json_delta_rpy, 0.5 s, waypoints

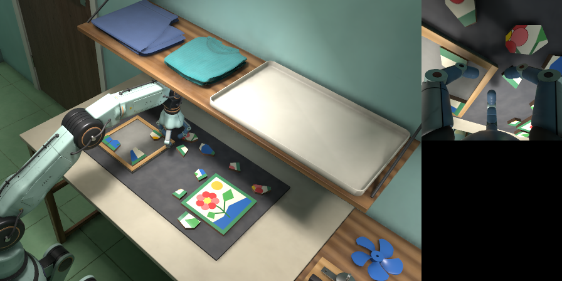R 651 -54 45, 0 0 -100, 3 -100 0, 49, tips 0 -32 133, 28 16 133, -28 16 133. Base. Camera -189 -897 1178, 57 44 -69, 66 -74 7

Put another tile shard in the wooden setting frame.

{"arm": {"position": {"x": 10.0, "y": -43.5, "z": -0.5}, "rotation": {"roll": 0.1, "pitch": -0.1, "yaw": 39.2}, "grip": 0.35, "thumb": {"thumb_x": 0.0, "thumb_y": -0.5, "thumb_z": 0.6}, "index": {"index_x": 0.1, "index_y": 0.1, "index_z": -0.1}, "middle": {"middle_x": -0.1, "middle_y": 0.0, "middle_z": -0.1}}, "base": {"forward": 0.4, "left": -0.2, "turn_left": 0.0}}
